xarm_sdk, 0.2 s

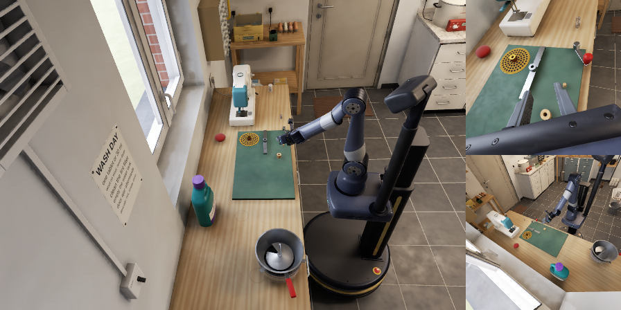R 437 -206 152, 42 -63 -65, -83 -55 0, 38. Base. Camera 374 1144 1371, 19 -69 -70, -98 -16 -10
arm.set_servo_cartesian([437.4, -205.8, 152.4, 179.7, -49.2, -56.1])
arm.set_gripper_position(295)
base.move(0.0, 0.0, 0.0)

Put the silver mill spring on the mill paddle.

arm.set_servo_cartesian([443.1, -260.3, 142.6, 179.8, -49.2, -61.6])
